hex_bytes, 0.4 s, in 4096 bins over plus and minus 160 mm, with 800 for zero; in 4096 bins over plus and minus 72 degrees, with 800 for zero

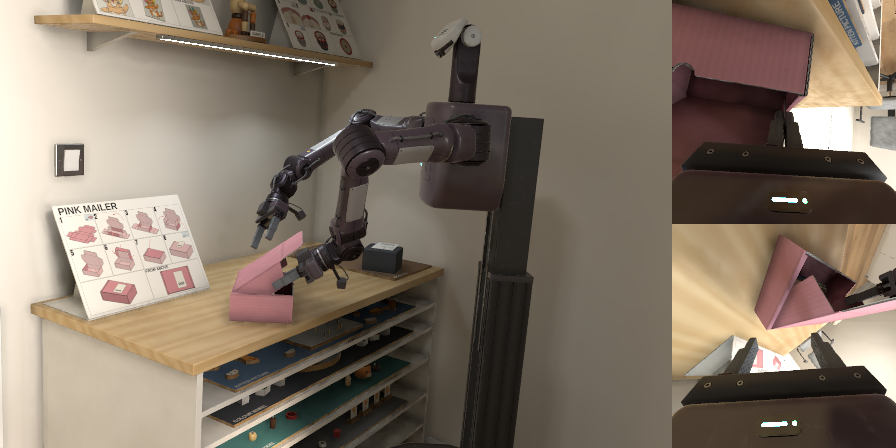R -191 412 1948, -22 71 -67, 54 -48 -69, 76. L -120 468 1681, -84 54 -5, 10 7 -99, 2. Base. Camera 569, 1 18 98, 100 -7 0

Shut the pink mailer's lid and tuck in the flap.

55994FC096B28E17C1402800804800800800800F8D800800800
